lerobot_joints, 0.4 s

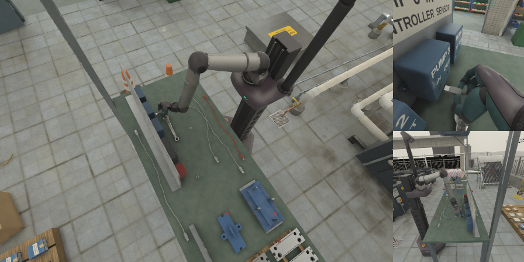R joints 12 75 1 91 58 -40 28, 591 -210 41, 52 -4 -85, -4 -100 3, 4, tips 18 34 106, 18 60 108, 7 45 63, -10 42 56, -22 41 51. Torso joints 891. Base. Camera 763 498 1227, -25 -36 -90, -87 49 5
{"j1.pos": 12.4, "j2.pos": 75.0, "j3.pos": 0.6, "j4.pos": 91.0, "j5.pos": 57.6, "j6.pos": -40.2, "j7.pos": 28.0, "grip.pos": 4, "thumb_x.pos": 18.1, "thumb_y.pos": 33.5, "thumb_z.pos": 106.0, "index_x.pos": 18.1, "index_y.pos": 60.0, "index_z.pos": 107.6, "middle_x.pos": 6.5, "middle_y.pos": 44.9, "middle_z.pos": 62.9, "ring_x.pos": -10.0, "ring_y.pos": 42.2, "ring_z.pos": 56.1, "little_x.pos": -21.7, "little_y.pos": 41.3, "little_z.pos": 51.0, "t1.pos": 891.5, "forward.pos": 0.0, "left.pos": 0.0, "turn_left.pos": 0.0}

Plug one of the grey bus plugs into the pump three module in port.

{"j1.pos": 12.1, "j2.pos": 75.2, "j3.pos": 0.6, "j4.pos": 89.8, "j5.pos": 58.9, "j6.pos": -39.7, "j7.pos": 26.6, "grip.pos": 0, "thumb_x.pos": 18.3, "thumb_y.pos": 41.7, "thumb_z.pos": 102.5, "index_x.pos": 19.1, "index_y.pos": 51.9, "index_z.pos": 103.4, "middle_x.pos": 6.5, "middle_y.pos": 44.9, "middle_z.pos": 62.8, "ring_x.pos": -10.5, "ring_y.pos": 41.7, "ring_z.pos": 56.5, "little_x.pos": -21.1, "little_y.pos": 40.5, "little_z.pos": 51.6, "t1.pos": 891.5, "forward.pos": -0.1, "left.pos": 0.1, "turn_left.pos": 0.0}
